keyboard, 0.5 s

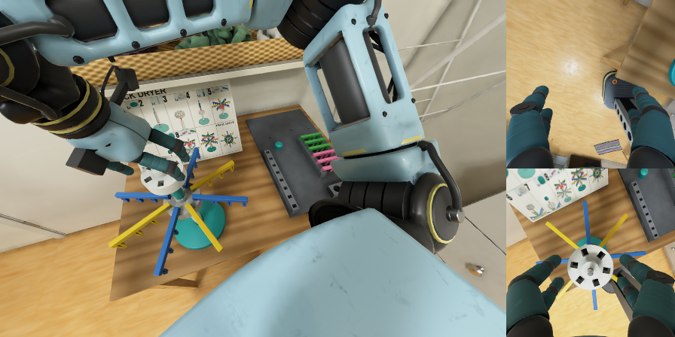R -176 243 187, 3 96 27, 99 0 -13, 80, tips 19 -48 131, 19 48 131, -19 48 131, -19 -49 131. L -482 337 -68, 0 100 0, 79 0 62, 112, tips 19 66 131, 19 -66 131, -19 -66 131, -19 66 131. Base. Head -38 54. Camera 573, 0 81 59, 100 0 0

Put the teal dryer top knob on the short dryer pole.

R> d19 r7 w41 k2 e4 j1 x22 thumb 0 10 0 index 0 -10 0 middle 0 -9 0 ring 0 10 0
